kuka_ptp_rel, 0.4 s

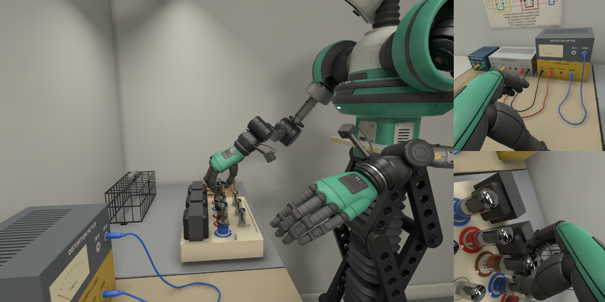R joints 30 22 -58 105 -3 -86 30, 460 -65 160, 14 -41 -90, 94 33 0, 28, tips 16 23 124, 24 67 126, 7 65 126, -10 44 55, -22 42 51. L joints -47 19 12 140 3 -35 60, 340 279 201, 50 -32 -81, -78 -57 -25, 96, tips 15 12 123, 21 -106 124, 4 -106 125, -13 -107 122, -28 -104 102. Torso joints 462. Base. Camera 507 685 411, -9 -98 -18, -100 10 -1

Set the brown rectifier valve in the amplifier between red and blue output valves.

R: PTP_REL {A1 0.68, A2 -0.44, A3 -0.98, A4 -1.04, A5 -0.29, A6 -0.57, A7 -1.45}
R: GRIP(13.3)
L: PTP_REL {A1 -0.01, A2 -0.06, A3 -0.05, A4 0.05, A5 -0.08, A6 -0.02, A7 -0.02}
